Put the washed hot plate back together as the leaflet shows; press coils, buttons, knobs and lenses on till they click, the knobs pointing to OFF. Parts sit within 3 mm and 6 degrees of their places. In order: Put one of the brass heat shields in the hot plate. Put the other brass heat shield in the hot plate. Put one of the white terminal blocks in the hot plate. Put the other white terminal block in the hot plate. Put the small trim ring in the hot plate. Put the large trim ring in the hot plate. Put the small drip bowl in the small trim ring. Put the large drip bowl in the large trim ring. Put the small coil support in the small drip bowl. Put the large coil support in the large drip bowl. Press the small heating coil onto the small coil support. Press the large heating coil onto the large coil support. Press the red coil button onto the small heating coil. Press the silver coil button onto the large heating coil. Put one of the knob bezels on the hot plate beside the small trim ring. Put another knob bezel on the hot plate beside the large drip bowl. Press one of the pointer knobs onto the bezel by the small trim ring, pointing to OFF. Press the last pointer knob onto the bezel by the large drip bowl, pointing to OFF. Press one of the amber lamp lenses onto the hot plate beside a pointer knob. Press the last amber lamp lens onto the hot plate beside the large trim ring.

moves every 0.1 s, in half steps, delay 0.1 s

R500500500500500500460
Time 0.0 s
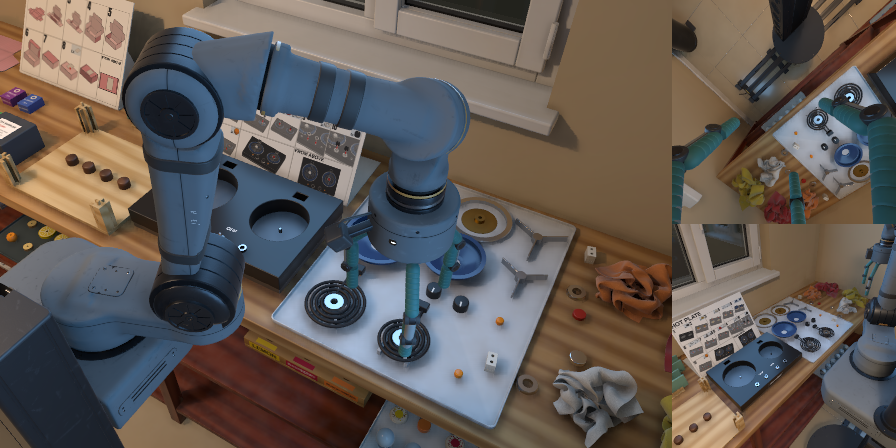C545 R520658369500600499414500550128e461577372

R504498511500504498460
R513496527502512498460
R524502550505520497460
R534518570508526493460
R540530582510532492460
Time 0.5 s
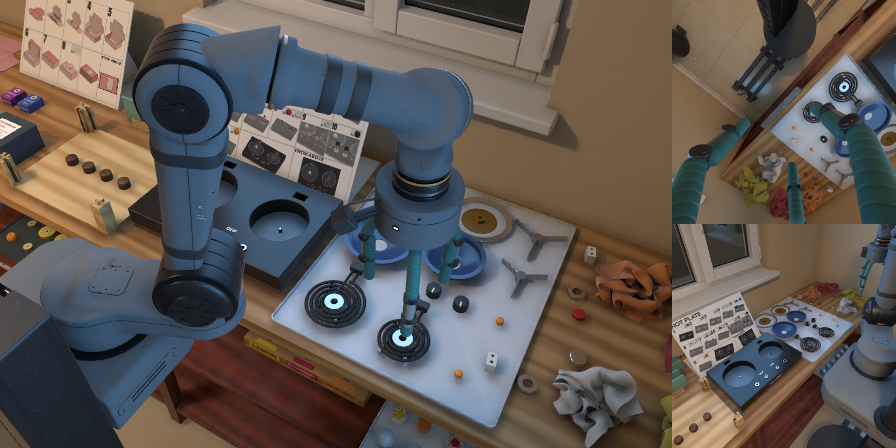C545 R525659378503600502421501562094e464577376

R539536586509534494460
R539538586511534494460
R540540584512534492467
R540540584512534492500
R540542584511532494500
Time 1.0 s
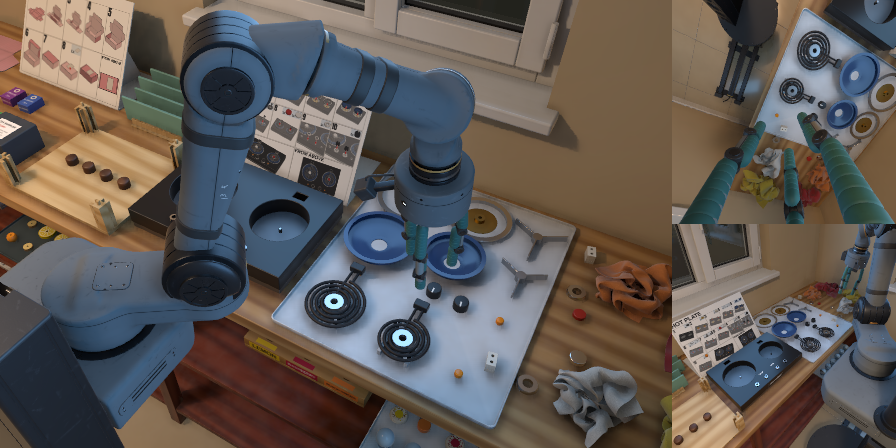C545 R536670401510599510445497583049e473579387

R540544584513532495500
R542544582513534495500
R540544582515534495500
R540544584515534495500
R540544582515534495500
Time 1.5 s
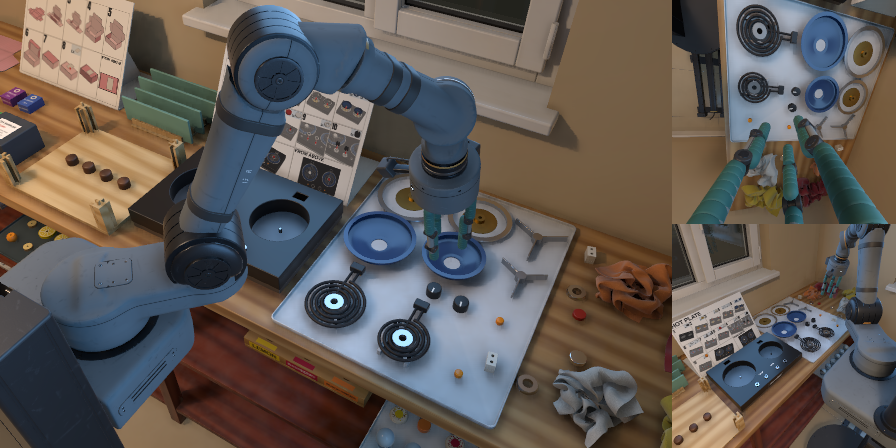C545 R547682424517597517473487596043e483583399

R540546582515532495500
R540546582517532497500
R540546582517532497500
R540546582517532497500
R540548582519532498500
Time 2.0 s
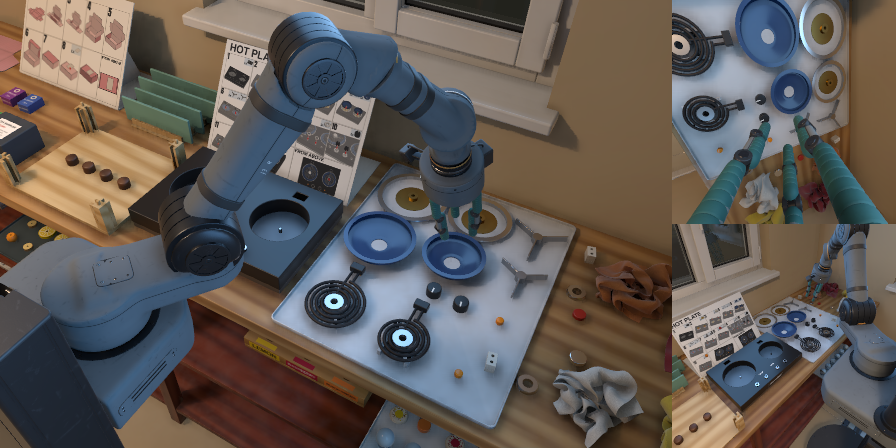C545 R558695446524594525503474597043e493592412

R541548580518532500500
R541548580518532500500
R540548582518532500500
R538548581520532500500
R539550580520530500500
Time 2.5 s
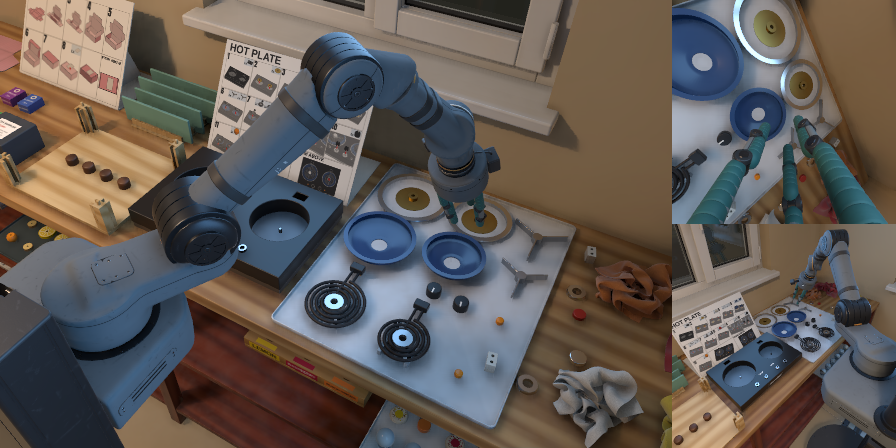C545 R568709468531590532531459586043e502606425

R541550578520530500500
R541552580522530501500
R537550577522528501500
R531544566518524502500
R526536550514518501500
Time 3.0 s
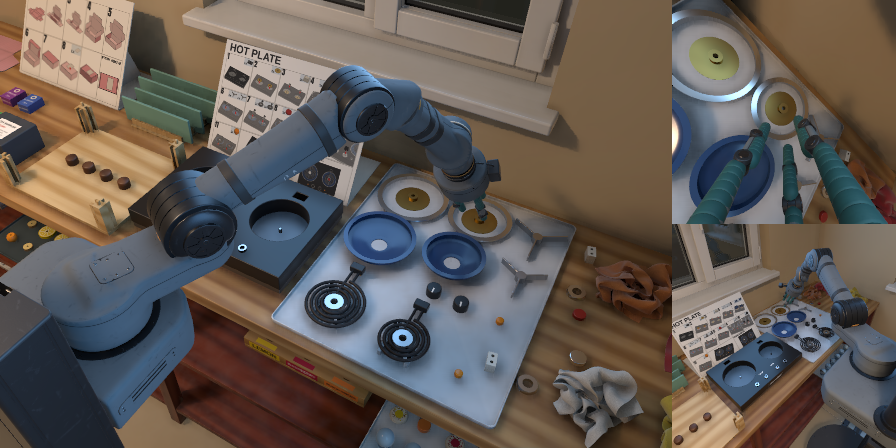C545 R578722488538584538553447566043e507626437

R519526535512514500500
R514518521508510500500
R510512512506506499500
R505508507
R502504502
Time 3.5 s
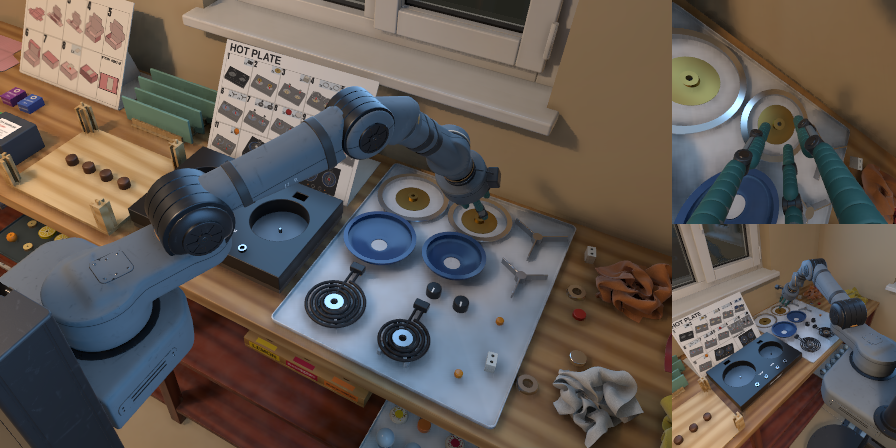C545 R581728493540582540558443558043e508634440

R502502502
hold
hold
hold
R505510503
R511520508
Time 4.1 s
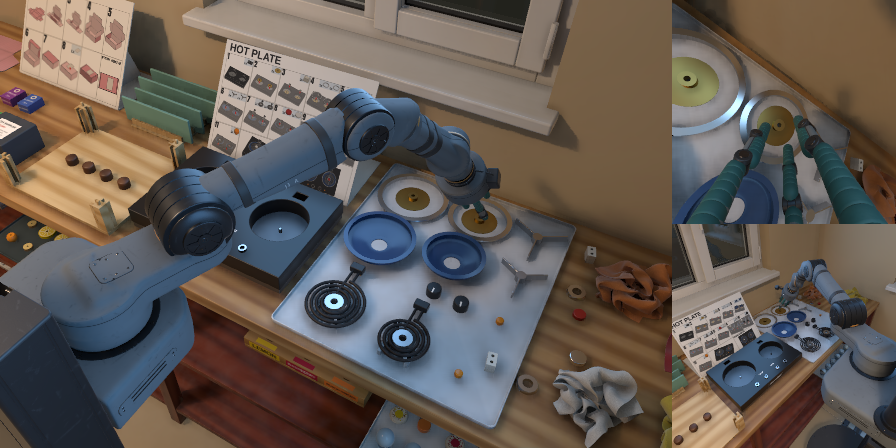C545 R581728494541582541558443558043e508636440

R512528511500502500500
R514526513
R512524513
R512524513
R514526513
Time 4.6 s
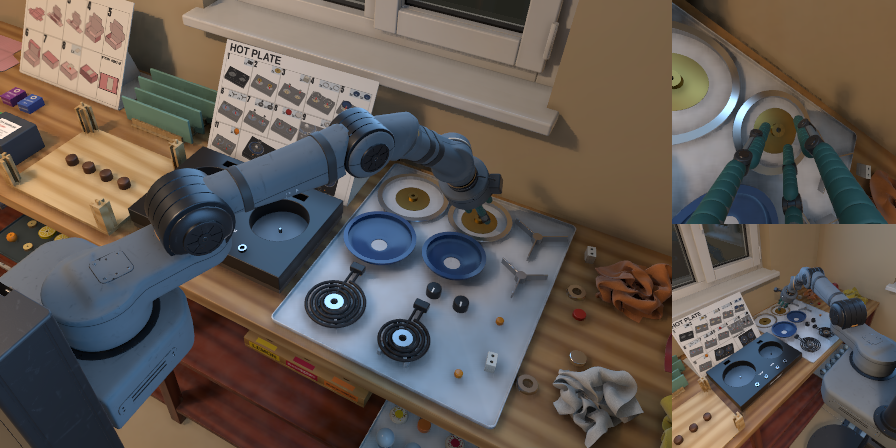C545 R584735497541582540558443558043e509648441

R514526513500500498476
R509518508
hold
hold
R502502502
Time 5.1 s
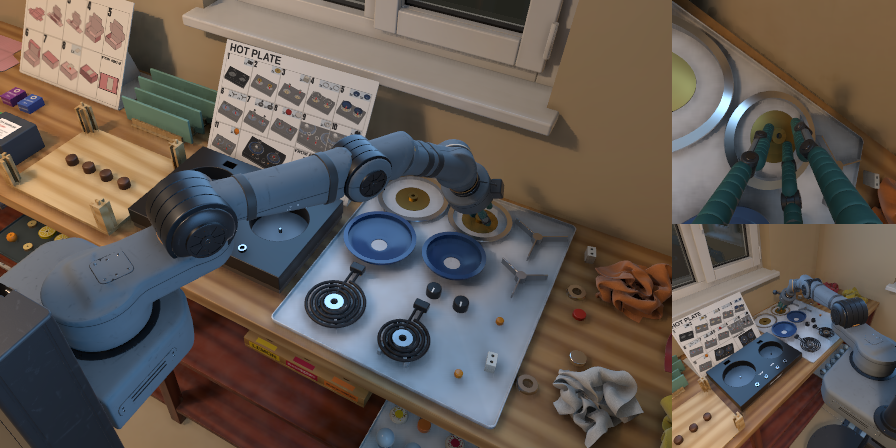C545 R586739498541582540558443558028e508657441

hold
hold
hold
hold
hold
R492482498498492502500
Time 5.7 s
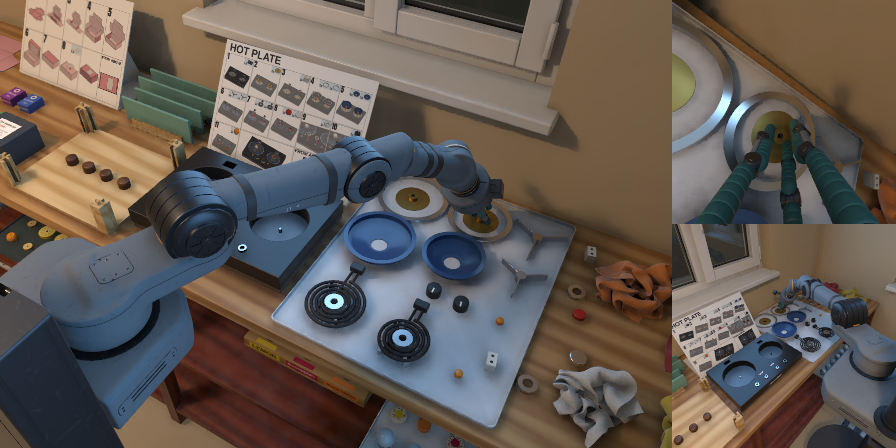C545 R586739499541582540558442558027e508658441

R482462498491482502500
R462448494487474503500
R440450492487470505500
R426458491487468505500
R420468492487466505500
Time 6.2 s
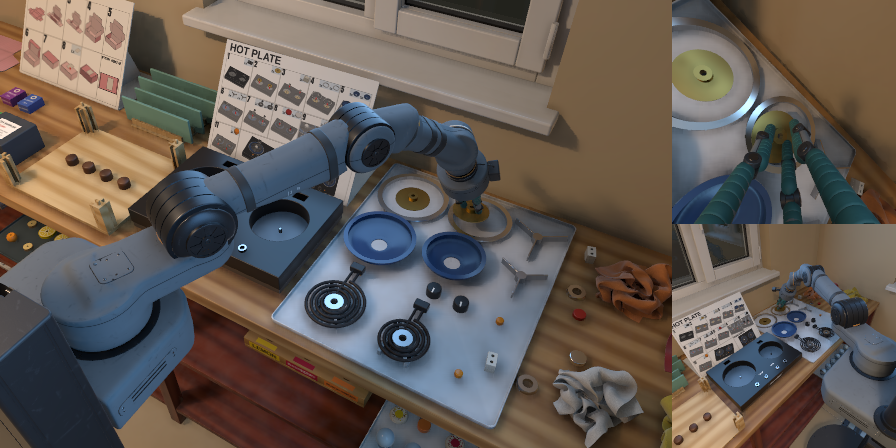C545 R575728497530587540544450575027e508637441

R418474491487464505500
R418478489488464508500
R416482491490464508500
R416484491491464506500
R414486490492464507500
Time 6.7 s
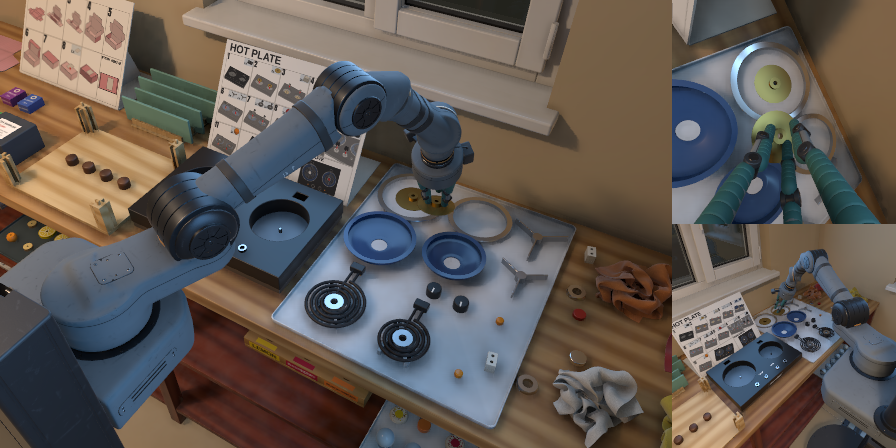C545 R553723495513591538518460590027e503621440

R416488491494462507500
R416488491494462507500
R416490491496464507500
R414492490499462506500
R414494490499462506500
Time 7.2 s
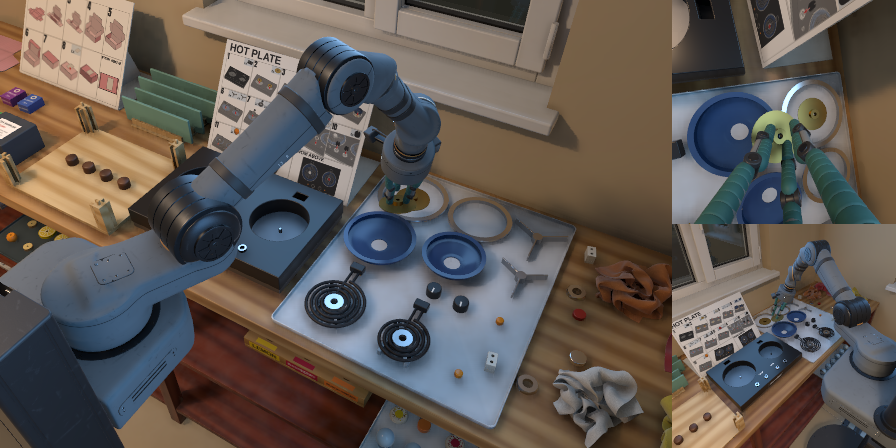C545 R530720493496593537488463592027e498611439

R416494491500464508500
R416496491500464508500
R416496491503464507500
R414498490505462507500
R416498491507464508500e491494496
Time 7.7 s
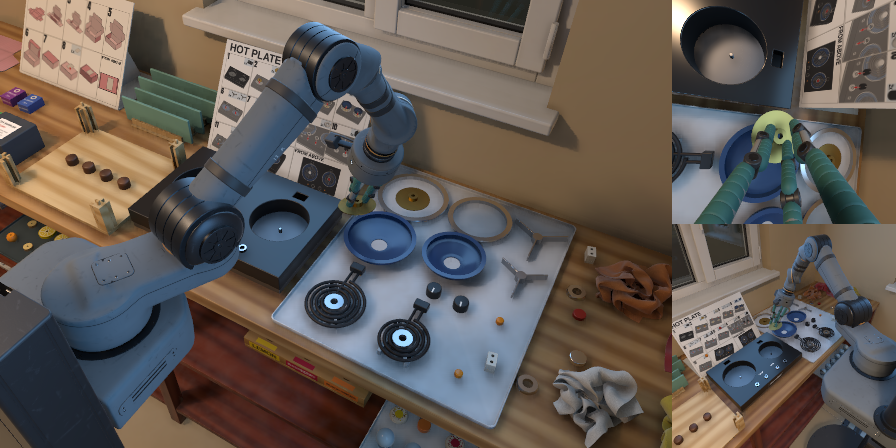C545 R510719490481592534463461584027e494607439

R416502491506464509500e492498498
R417502489508466510500e491500502
R416504491509466508500e489500506
R416506491511466508500
R418508491511466508500
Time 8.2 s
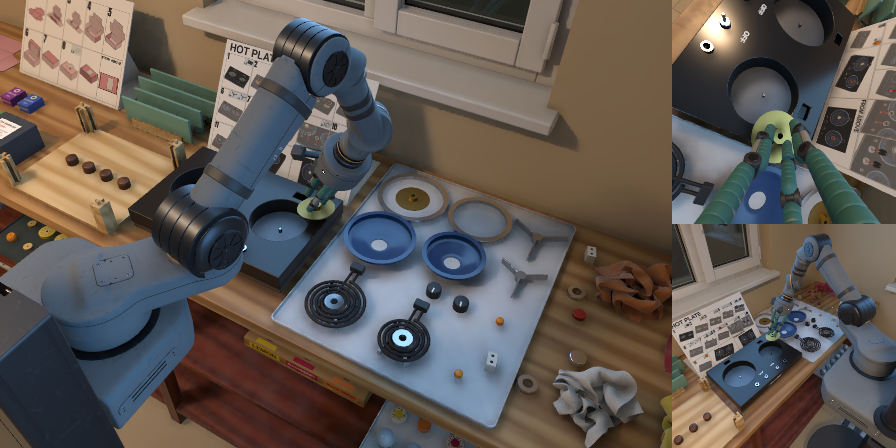C545 R487719488464588532441452565026e490606439

R426514491512468509500
R434518492511472506500
R452518494509480506500
R474518497505486503500
R490522498504492503500
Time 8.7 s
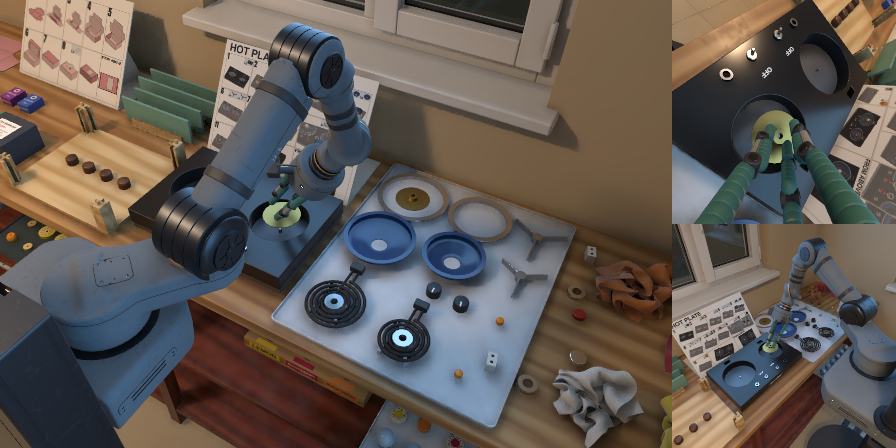C545 R469724486451582529430443543027e489610444

R496526499
R500524500
R500520500
R500512500
R500508500
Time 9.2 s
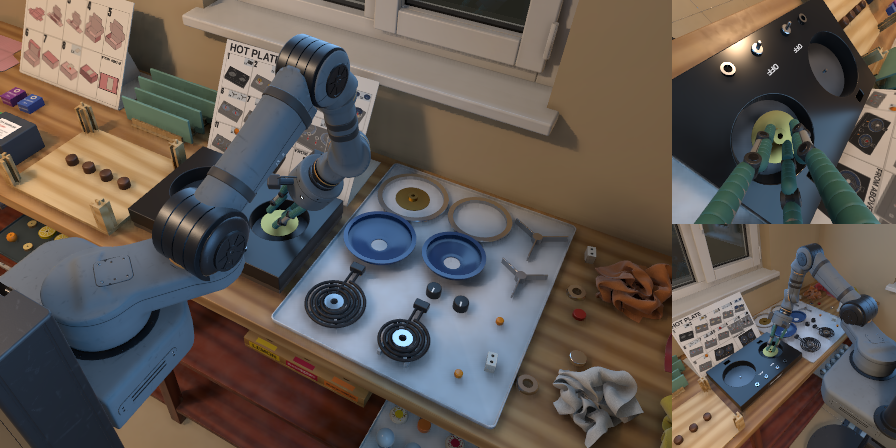C545 R469730486450582529430442541027e490615446

hold
hold
R500500500
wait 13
R500500500502500500500
R500504498
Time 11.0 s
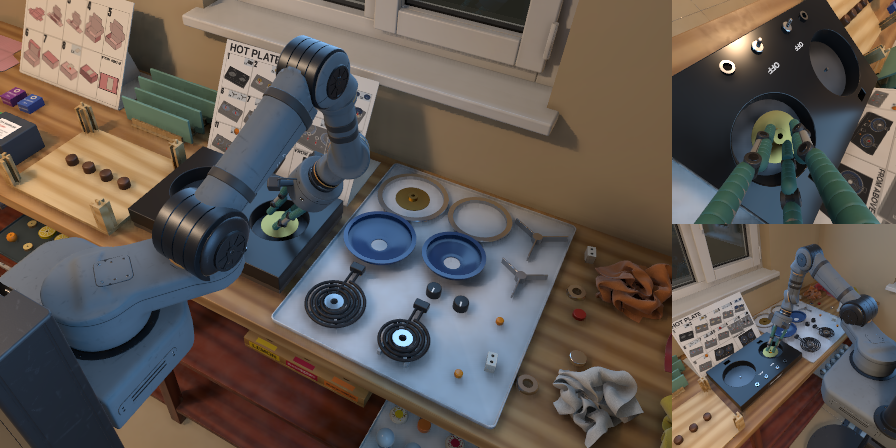C545 R469730486450582529429442541026e491616446

R501508496504500499500
R501510496504500499500
R501510496504500499500
R500510498
R500508500
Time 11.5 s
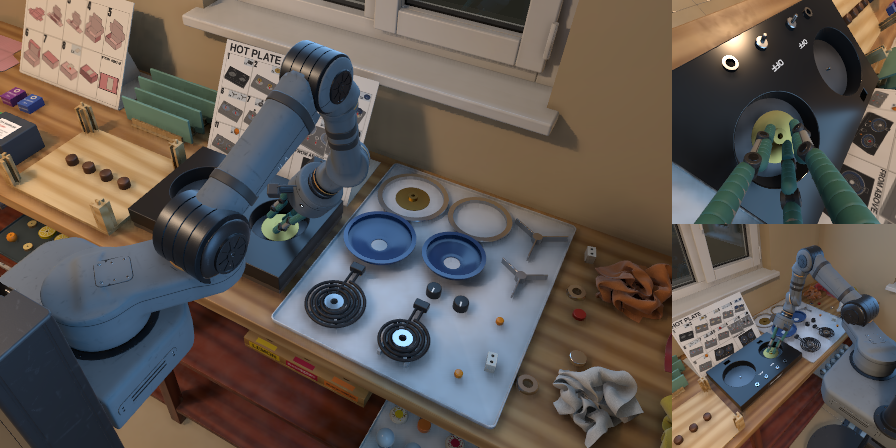C545 R469733485451581532429441539026e492618445

R500508502
R500508500
R500508500
R500508500
R500508500
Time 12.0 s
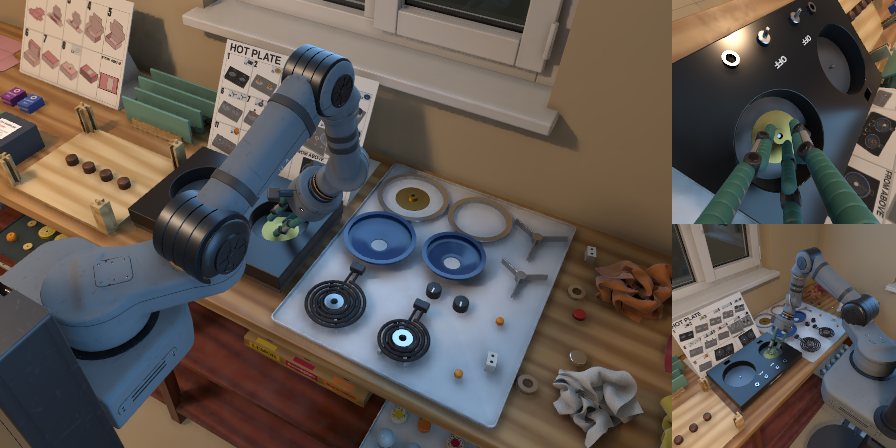C545 R469735485451581532429441539026e492620446

R500508500
R500500500
hold
hold
hold
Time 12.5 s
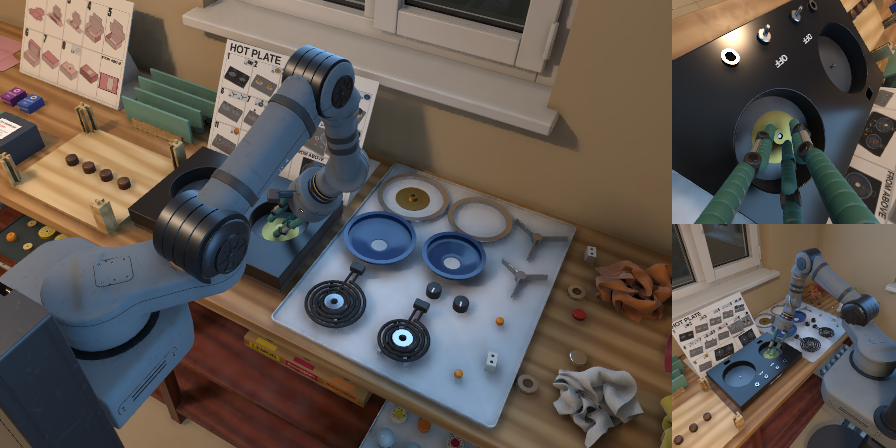C545 R469735485451581532429442539026e492620446

hold
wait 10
R500498500500500500514
R500498500500500500513
hold
hold
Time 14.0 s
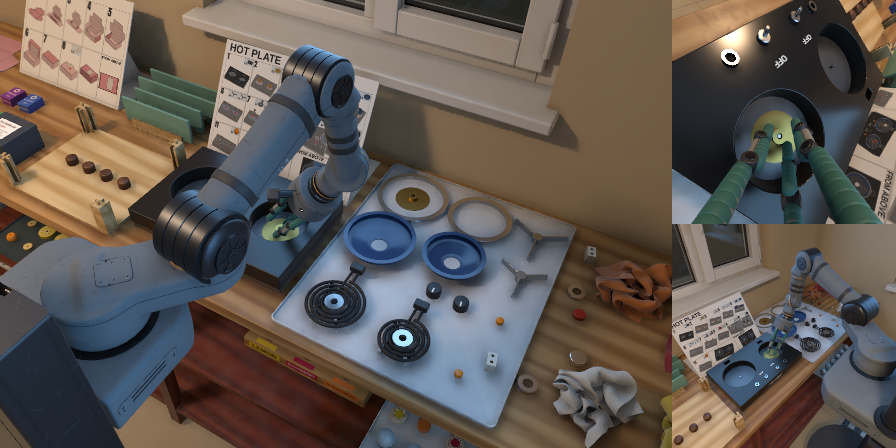C545 R469735485451581532429441539039e492619446

hold
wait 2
R500480498
R500458498
R502440500500502500500
R505432503498506500504
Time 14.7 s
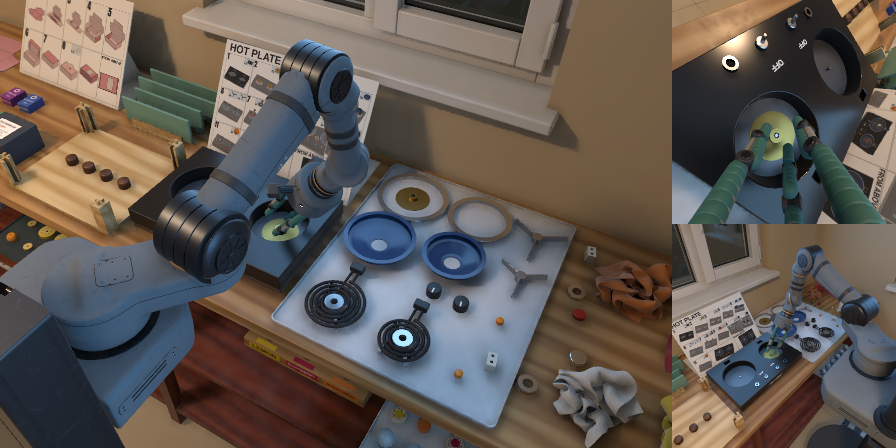C545 R469729485451581532429442540040e490613443

R528446512492516498500
R553466521491524496500
R568484526489530496500
R572496527489532496500
R576500528491534496500
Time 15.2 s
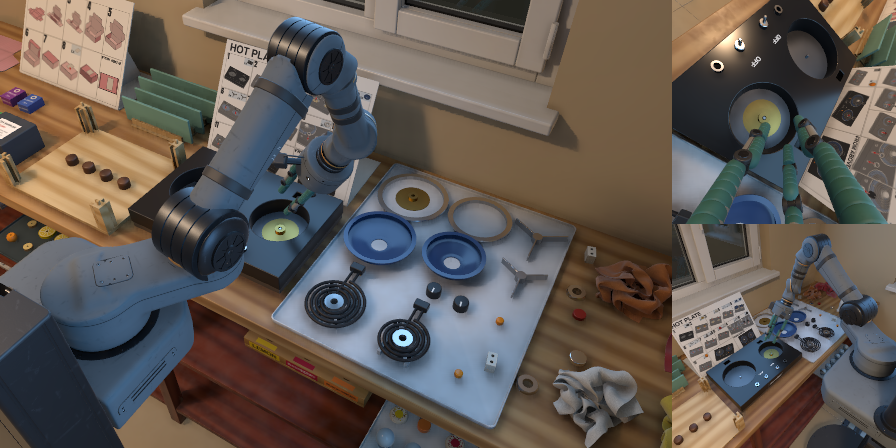C545 R481718490460585535437447557043e489606440

R576502528493534496500
R576506528495534495500
R575508530495536495500
R575508530495536495500
R574508530497536495500
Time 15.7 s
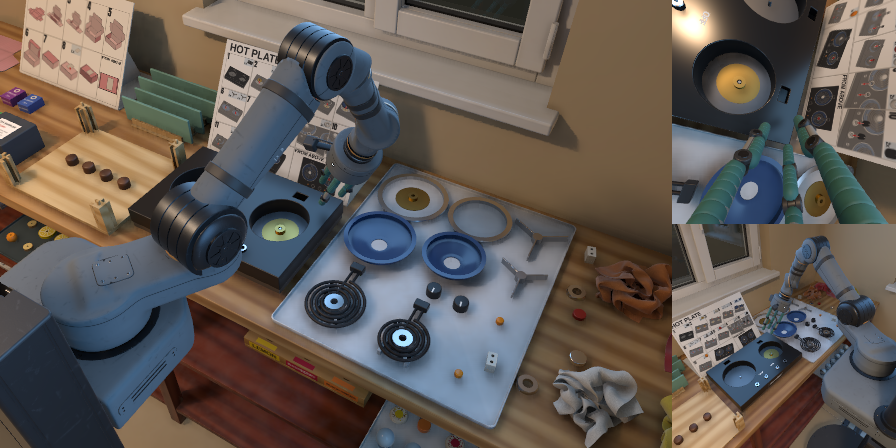C545 R501720497475589539458454578044e493610442

R576510528499536496500
R574512528499534496500
R576512528501534496500
R574514530501536496500
R574516528503536496500
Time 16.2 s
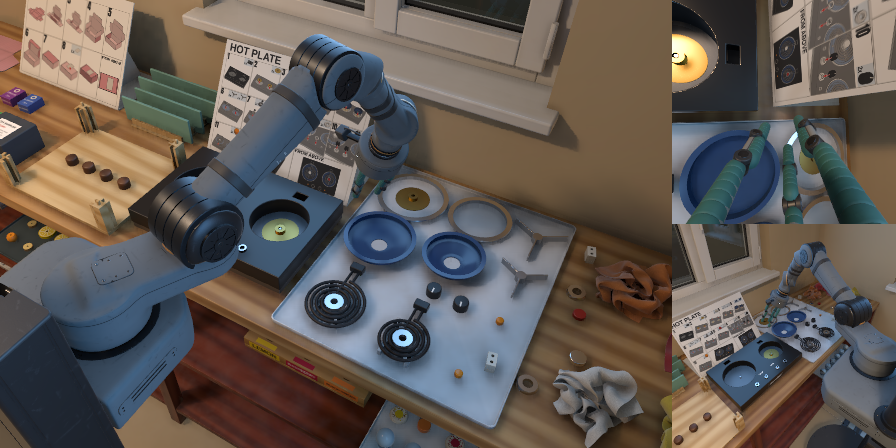C545 R522723505491590543484456588044e497617444

R574518530505536497500
R574520528505536497500
R570520529507534497500
R560520525507530497500
R545520518506524499500
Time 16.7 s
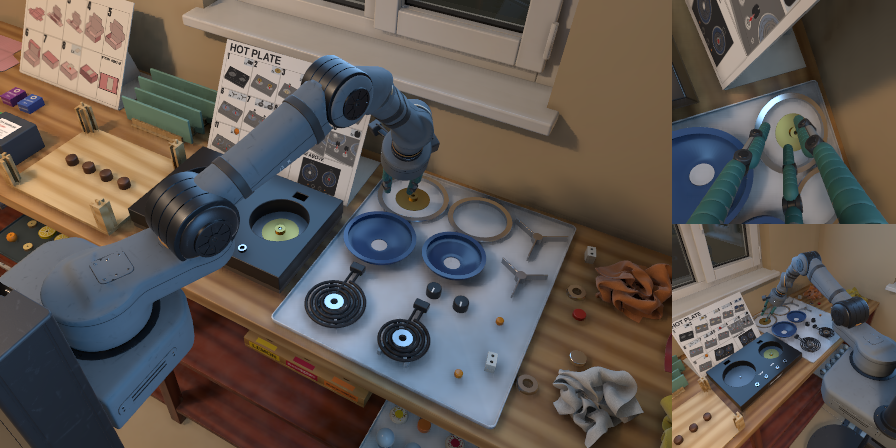C545 R541728512506588547513453587044e500628448

R530516512504516499500
R519512508502510498500
R509510506502506498500
R504508503502504498500
hold
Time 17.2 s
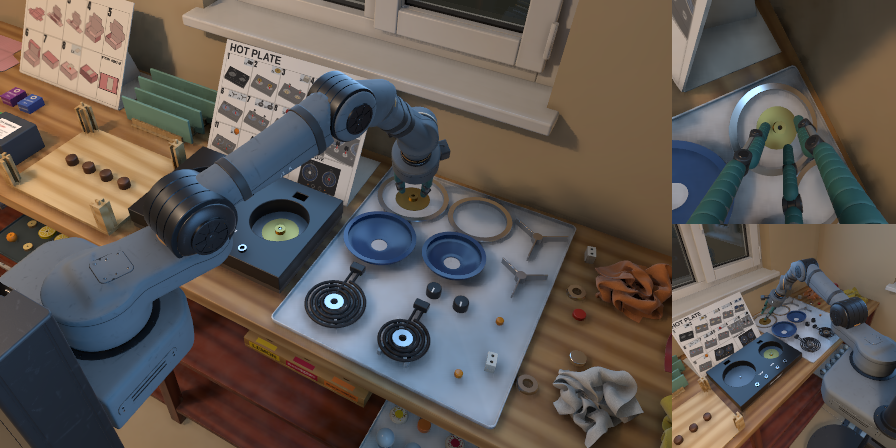C545 R547732514512587548523450584044e501633449

hold
hold
hold
hold
R501510504
R502518511498500500500
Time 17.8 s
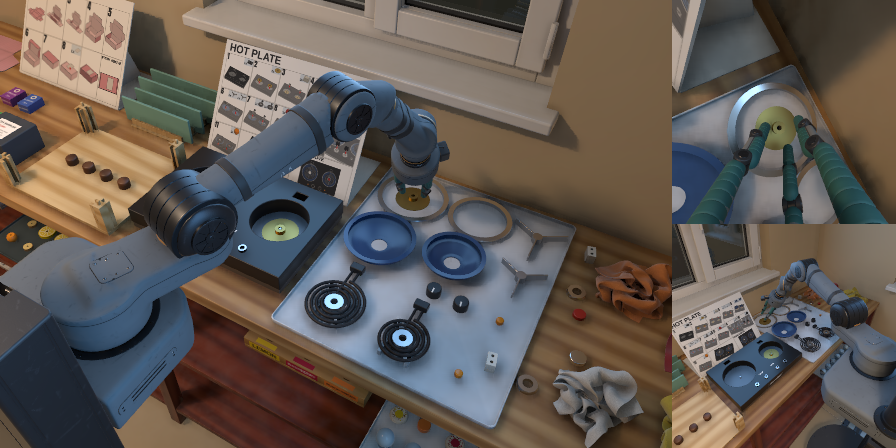C545 R547732515513586549523450583044e501633449

R501522513
R503522513
R506524511
R505524513
R502514511
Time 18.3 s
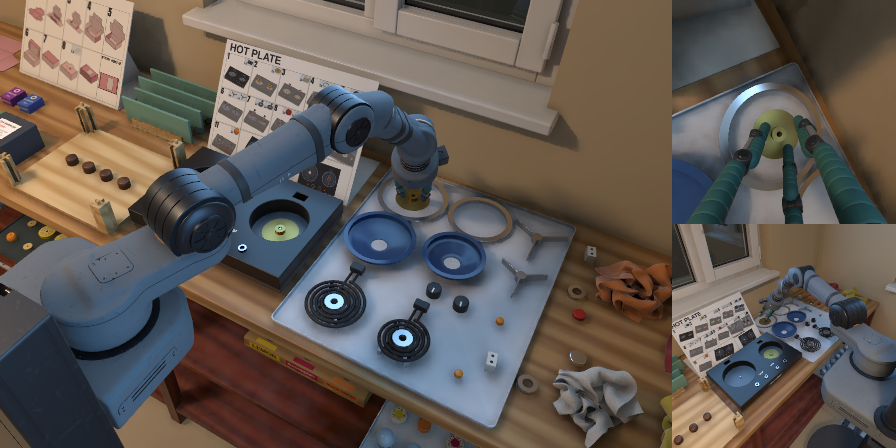C545 R548739518513587548523451584043e501642451

hold
hold
R500504500500500500476
hold
hold
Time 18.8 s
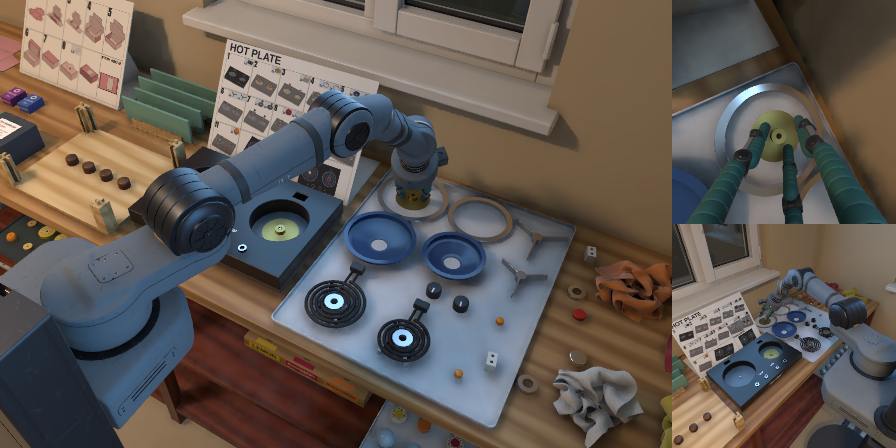C545 R548739518513587548523450584039e501643452

hold
hold
hold
hold
hold
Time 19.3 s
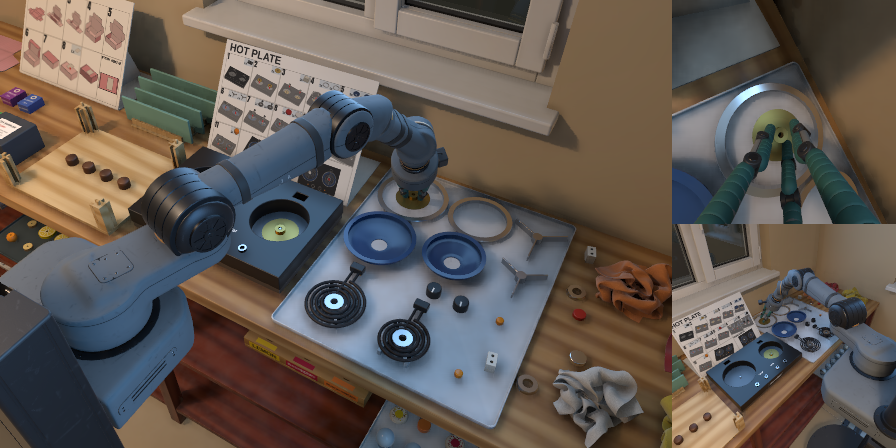C545 R548740519513587548523451584027e501643452

hold
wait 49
R495480497498492500500
R487456493495486497500
R465438482492478498500
R438434475490470500500
